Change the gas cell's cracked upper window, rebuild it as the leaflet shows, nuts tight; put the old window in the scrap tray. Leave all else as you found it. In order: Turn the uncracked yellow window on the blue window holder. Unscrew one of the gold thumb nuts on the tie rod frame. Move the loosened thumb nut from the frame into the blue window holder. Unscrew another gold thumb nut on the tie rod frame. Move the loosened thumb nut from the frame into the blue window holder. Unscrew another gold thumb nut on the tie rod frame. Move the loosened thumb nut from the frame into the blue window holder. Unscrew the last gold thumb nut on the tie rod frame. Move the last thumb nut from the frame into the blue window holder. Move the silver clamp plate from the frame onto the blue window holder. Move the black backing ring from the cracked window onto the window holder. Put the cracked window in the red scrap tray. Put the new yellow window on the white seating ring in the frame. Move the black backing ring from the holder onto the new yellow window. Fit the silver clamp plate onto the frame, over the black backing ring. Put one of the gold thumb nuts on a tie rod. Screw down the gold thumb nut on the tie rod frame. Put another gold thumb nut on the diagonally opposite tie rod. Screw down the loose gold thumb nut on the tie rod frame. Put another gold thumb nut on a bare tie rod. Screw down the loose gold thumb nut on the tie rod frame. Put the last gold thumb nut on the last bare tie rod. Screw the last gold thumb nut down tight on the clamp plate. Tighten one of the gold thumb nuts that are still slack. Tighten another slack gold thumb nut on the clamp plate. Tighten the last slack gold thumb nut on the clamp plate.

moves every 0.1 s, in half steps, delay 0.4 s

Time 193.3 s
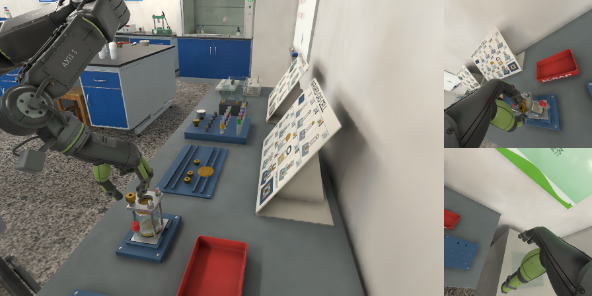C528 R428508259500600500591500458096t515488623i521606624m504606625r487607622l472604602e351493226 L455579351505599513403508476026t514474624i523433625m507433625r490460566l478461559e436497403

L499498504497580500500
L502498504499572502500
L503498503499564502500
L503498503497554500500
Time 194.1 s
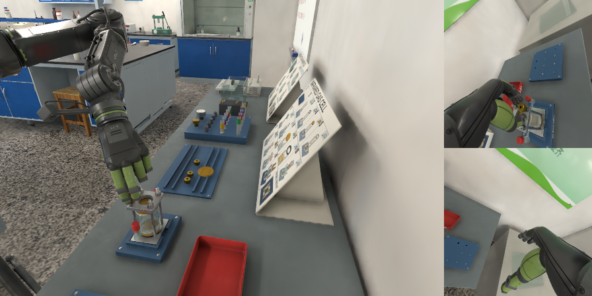C528 R428508259500600500591500458096t515488623i521606624m504606625r487607622l472604602e351494226 L455579352513599497459508591026t514474624i523433625m507433625r490460566l478461559e419510444

L498498499498560499500e519536484
L498496499498562499500e521536481
L500498500500578500500
L500500500500598500500
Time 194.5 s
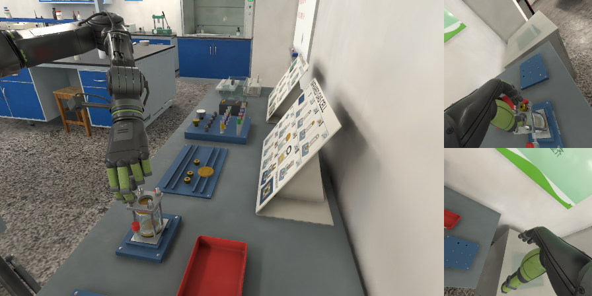C528 R428508259500600500591500458096t515488623i521606624m504606625r487607622l472604602e351494226 L456579352510599492497508600026t514474624i523433625m507433625r490460566l478461559e420515444

L500496497498608499500
L500498497500612500500
L500500497501612498500e553502384
L500502497501610498500
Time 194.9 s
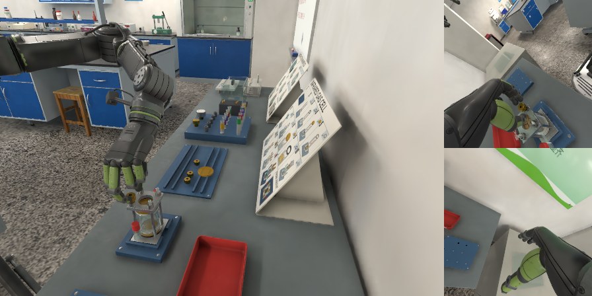C528 R428508259500600500591500458096t515488623i521606624m504606625r487607622l472604602e351494226 L456579352504599487553509584026t514474624i523433625m507433625r490460566l478461559e427521436

L498502499501612498500e531492384
L498504499503610497500t501497500i500503500m500503500
L500502497503582497500t501495500i500504500m500505500
L498502499504548498500i500504500e505494451
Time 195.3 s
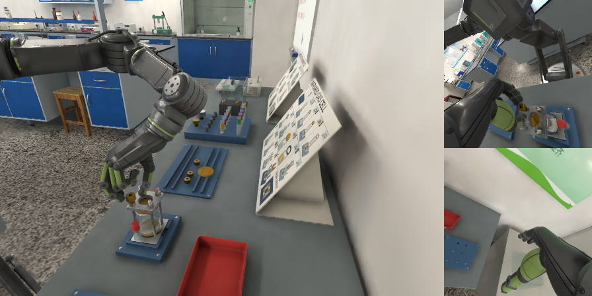C528 R428508259500600500591500458096t515488623i521606624m504606625r487607622l472604602e351494226 L456579351493599486598510517026t514474624i523433625m507433625r490460566l478461559e438522414

L500498503503524497500t500496500i500504500m500505500
Lt500496500i500504500m500505500
Lt500496500i500505500m499500500
Lt500501500i500503500m500499500
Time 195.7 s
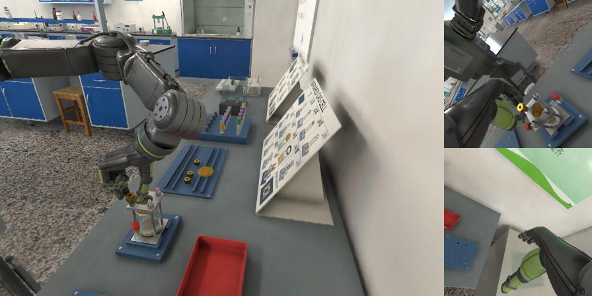C528 R428508258500600500591500458096t515488623i521606624m504606625r487607622l472604602e350494226 L456580350486599493590510458018t515470624i523436625m507437625r490460566l478461559e441521398

Lt500494498i500502499m500504498r500500499
Lt501489496i499504498m500508497r500500497l501499498
L499500502t501490497m500507497
Lt501489497i499505498m500507497r500500497l501499497
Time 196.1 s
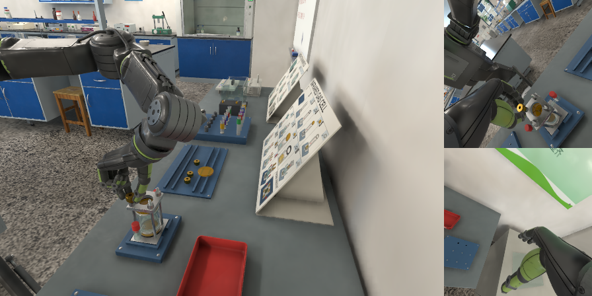C528 R428508259500600500591500458096t515488623i521606624m504606625r487607622l472604602e350494226 L456580351487599493589509454014t515468625i524439626m506439626r490460566l478461559e441520397

Lr500500497
Lt502487496i499506498m499508497l500500498
Lr500500497l500500498
Lt502485495i499507498m499509497l500500498
L500498503500492500500r500500497l500499498
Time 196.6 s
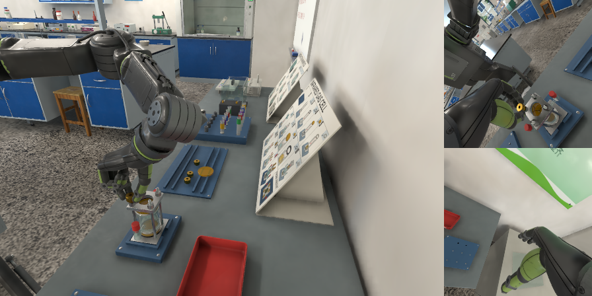C528 R428508259500600500591500458096t515488623i521606624m504606625r487607622l472604602e351494226 L456580351487599494589509455012t515466624i524440625m507440625r490459563l479460557e441520397

L499498504500470500500l500499498
L499500504500444500500m500509496r500499498l500499498
L498500506500414500500e492504564
L498498506500396500500
L498498506500388500500t503486495i498508497r499499499l500499499
